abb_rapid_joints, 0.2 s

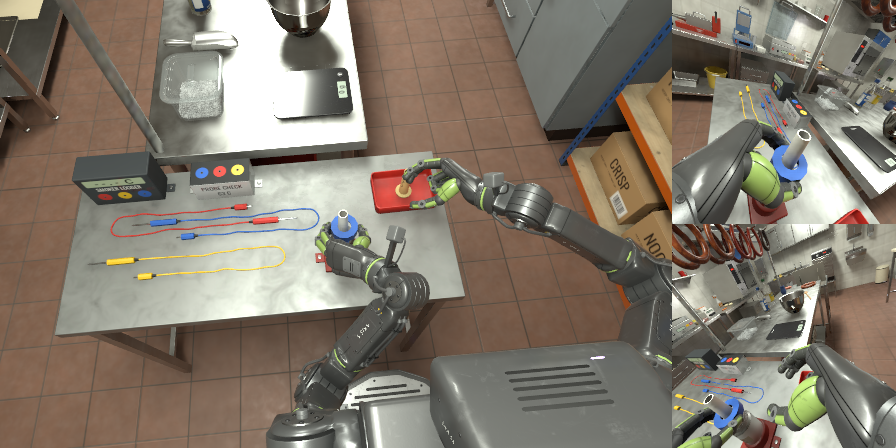R joints 55 44 -53 118 -126 49 -93, 497 -23 233, 1 83 -56, 100 -1 1, 47, tips 15 16 124, 24 77 125, 6 77 125, -10 40 66, -21 39 60. L joints 17 0 -43 126 -55 -110 113, 456 123 164, 81 -7 -58, -9 -100 0, 50, tips 16 -14 124, 23 -78 125, 6 -79 125, -10 -43 55, -22 -42 51. Torso joints 453. Base. Camera 66 168 995, 44 -3 -90, -10 -99 -1
T_ROB_R: MoveAbsJ [55.2,43.8,-53.1,117.6,-126.2,49.2,-93.0], vmax, fine, tool0;
T_ROB_R: g_MoveTo 46.7;
T_ROB_R: Set_thumb [15.5,15.7,124.0];
T_ROB_R: Set_index [24.1,77.4,125.3];
T_ROB_R: Set_middle [5.8,77.4,125.5];
T_ROB_R: Set_ring [-9.8,40.0,66.3];
T_ROB_R: Set_little [-21.5,38.7,59.7];
T_ROB_L: MoveAbsJ [17.1,-0.5,-42.5,125.6,-54.8,-110.5,113.2], vmax, fine, tool0;
T_ROB_L: g_MoveTo 49.6;
T_ROB_L: Set_thumb [15.8,-13.8,124.3];
T_ROB_L: Set_index [22.8,-78.1,125.2];
T_ROB_L: Set_middle [6.5,-78.7,125.4];
T_ROB_L: Set_ring [-9.9,-43.2,55.5];
T_ROB_L: Set_little [-21.7,-41.6,51.2];
Set_torso [453.0];
Set_base [0.0,0.0,0.0];

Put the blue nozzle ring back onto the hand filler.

T_ROB_R: g_MoveTo 47.0;
T_ROB_R: Set_thumb [15.5,15.8,124.0];
T_ROB_R: Set_index [24.1,78.0,125.2];
T_ROB_R: Set_middle [5.8,77.5,125.5];
T_ROB_R: Set_ring [-9.9,40.0,66.0];
T_ROB_R: Set_little [-21.2,38.7,59.7];
T_ROB_L: MoveAbsJ [15.6,0.1,-42.5,124.6,-54.7,-109.0,115.1], vmax, fine, tool0;
T_ROB_L: g_MoveTo 34.5;
T_ROB_L: Set_thumb [18.8,-57.8,110.3];
T_ROB_L: Set_index [21.7,-55.6,120.2];
T_ROB_L: Set_middle [5.9,-57.8,119.4];
T_ROB_L: Set_ring [-10.0,-43.5,55.2];
T_ROB_L: Set_little [-21.3,-41.6,51.3];
Set_base [-0.1,0.0,0.0];
